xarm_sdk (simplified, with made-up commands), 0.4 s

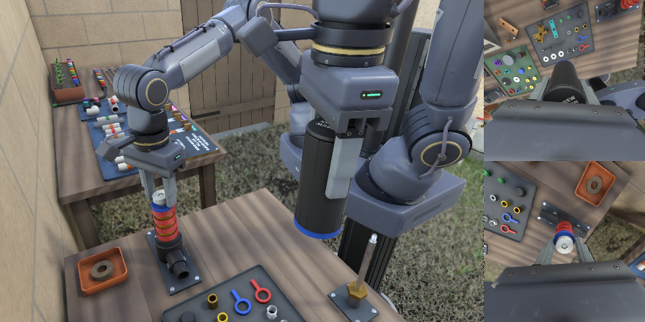R 598 -4 180, 0 0 -100, 54 -84 0, 43. L 469 294 371, 0 0 -100, -38 -93 0, 57. Base. Camera 694 496 556, -42 -74 -52, -87 49 0
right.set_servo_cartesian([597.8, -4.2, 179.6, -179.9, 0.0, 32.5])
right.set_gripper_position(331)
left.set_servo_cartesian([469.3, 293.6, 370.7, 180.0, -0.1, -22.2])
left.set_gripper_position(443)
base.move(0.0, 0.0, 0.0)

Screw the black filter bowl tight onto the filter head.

right.set_servo_cartesian([598.0, -4.6, 179.1, -179.9, 0.1, 56.5])
left.set_servo_cartesian([469.1, 293.4, 371.1, 180.0, -0.1, -22.2])
left.set_gripper_position(366)
base.move(-0.2, -0.1, 0.0)
